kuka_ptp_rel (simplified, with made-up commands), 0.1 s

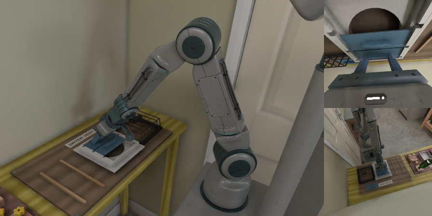R joints -30 20 -25 128 -59 -2 71, 564 49 52, 57 -3 -82, 4 100 0, 57. Torso joints 516. Camera -7 673 646, 39 -79 -48, -87 -48 8

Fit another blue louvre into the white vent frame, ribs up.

PTP_REL {A1 0.09, A2 -0.01, A3 0.10, A4 -0.02, A5 0.02, A6 0.10, A7 -0.02}
GRIP(76.4)
